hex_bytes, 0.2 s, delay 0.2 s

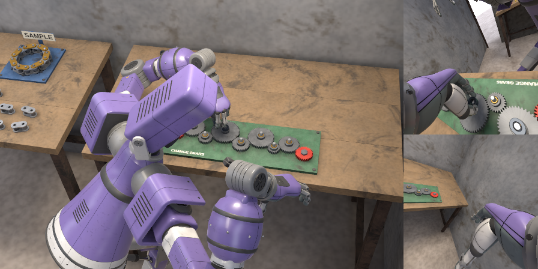R 125 1083 735, 0 100 0, 88 0 47, 96, tips 15 -12 123, 21 106 124, 4 106 125, -13 107 122. L -30 1308 1239, -1 100 -1, -50 0 87, 16, tips 16 -30 124, 24 -61 126, 6 -61 125, -10 -43 56. Base. Camera 1390, -5 74 67, 100 6 0

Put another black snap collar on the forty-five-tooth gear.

80080080080080080000080080080080080080080080080080080080066C66380880E80774BFCF800800800800800800800800800800800800800800800
